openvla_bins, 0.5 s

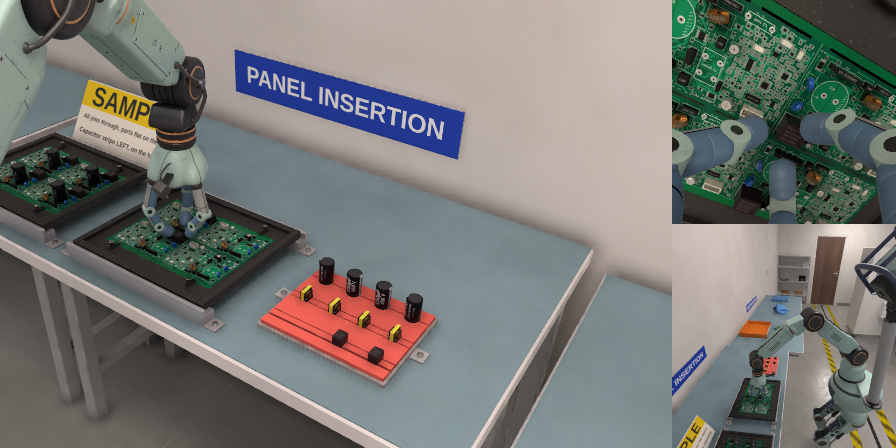R -256 3 1135, -7 86 51, -83 -34 45, 25, tips 0 -20 146, 18 9 146, -19 10 146. Base. Camera 682, 4 -84 -54

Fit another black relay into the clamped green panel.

178 147 89 124 190 163 55 128 128 128 128 128 128 129 128 128 128 128 128
